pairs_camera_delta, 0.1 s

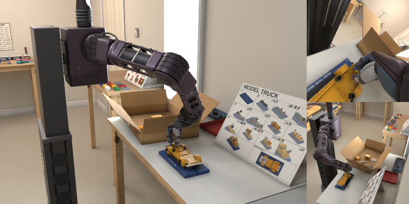R 84 171 1268, 1 96 27, -61 -21 77, 10, tips 13 26 105, 20 47 105, 6 50 105, -8 34 52, -18 33 47. Base. Camera 575, -1 -96 -28

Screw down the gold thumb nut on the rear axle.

position x=+2 y=+0 z=+0 rotation rx=+0.3 ry=+24.0 rz=+7.0 grip=-10 thumb thumb_x=+1 thumb_y=+12 thumb_z=-3 index index_x=-1 index_y=-3 index_z=-1 middle middle_x=+0 middle_y=-6 middle_z=-3 ring ring_x=+0 ring_y=+0 ring_z=-2 little little_x=+0 little_y=+0 little_z=-1 | base forward=+0 left=+0 turn_left=+0.0
